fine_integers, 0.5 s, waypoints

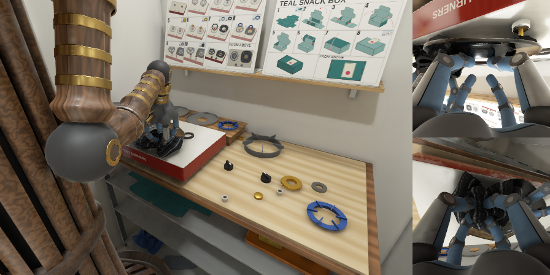R 357 -194 955, 16 13 -98, 82 53 21, 16, tips 0 -21 176, 18 -2 175, -3 15 174, -21 -4 177. L 418 -83 967, 50 -61 -61, 27 78 -56, 39, tips 0 29 178, 30 -1 179, 0 -30 179, -29 0 179. Base. Camera -374 -472 1362, 88 11 -47, 12 -99 -1
35689,-19388,95495,14468,26794,3008,1635,0,-2097,17623,1846,-172,17491,-332,1498,17411,-2137,-413,17712,41816,-8336,96739,1193,23836,-8681,3932,0,2935,17847,2984,-76,17882,-8,-2957,17886,-2945,-16,17898,0,0,0

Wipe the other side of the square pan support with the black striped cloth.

39324,-23735,95111,14550,26799,2945,150,0,1078,15289,-2467,44,13708,45,-2704,13598,2634,-12,13572,41775,-8310,96110,1191,23920,-8657,5058,0,4078,18274,3935,376,18179,-7,-2937,17907,-2984,-16,17914,-10,-9,-7
